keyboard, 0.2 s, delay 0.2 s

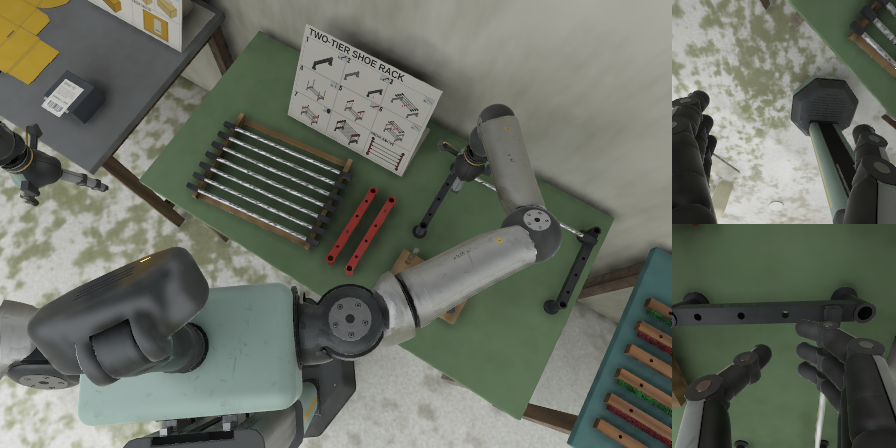R 328 1133 466, -1 100 -1, 49 2 87, 22, tips 0 -21 145, 23 19 147, 0 19 146, -23 20 146. L -611 908 356, -1 100 -1, 100 1 8, 126, tips 0 76 145, 23 -74 147, 0 -74 147, -23 -74 147. Base. Camera 1260, -1 96 29, 100 1 0

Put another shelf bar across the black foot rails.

R> a46 f5 w13 x1
